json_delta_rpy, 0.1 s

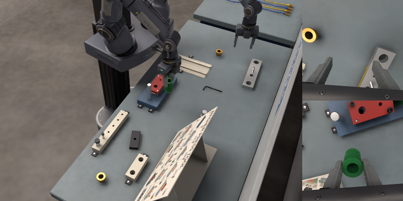R 416 -221 191, 1 0 -100, 4 100 0, 37. L 527 326 112, -1 0 -100, 89 46 -1, 76. Base. Camera 975 -1068 1165, -42 53 -74, 79 61 0

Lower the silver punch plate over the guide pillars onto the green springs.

{"right": {"position": {"x": -20.5, "y": -5.8, "z": 5.2}, "grip": 0.00}, "left": {"position": {"x": 19.0, "y": -11.0, "z": -4.9}, "rotation": {"roll": 0.0, "pitch": 0.2, "yaw": -2.4}}}
